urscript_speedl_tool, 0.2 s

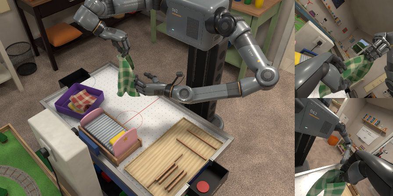R -131 676 1014, 21 98 -2, 96 -21 -15, 0, tips 15 37 124, 24 51 125, 6 50 126, -13 47 121. L -57 789 970, -51 0 86, 86 0 51, 30, tips 17 -24 123, 26 -70 124, 6 -70 124, -15 -70 121. Base. Camera 1070, -3 69 72, 100 4 0

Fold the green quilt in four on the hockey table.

speedl(in_tool([0.000, 0.000, 0.000, 0.00, 0.00, 0.00]), a=5) # right
rq_move(255) # right
set_thumb([0.000, 0.000, 0.000]) # right
set_index([0.000, 0.000, 0.000]) # right
set_middle([0.000, 0.000, 0.000]) # right
set_ring([0.000, 0.000, 0.000]) # right
speedl(in_tool([0.000, 0.000, 0.000, 0.00, 0.00, 0.00]), a=5) # left
rq_move(175) # left
set_thumb([0.000, 0.000, 0.000]) # left
set_index([0.000, 0.000, 0.000]) # left
set_middle([0.000, 0.000, 0.000]) # left
set_ring([0.000, 0.000, 0.000]) # left
set_base([0.000, 0.000, 0.00])
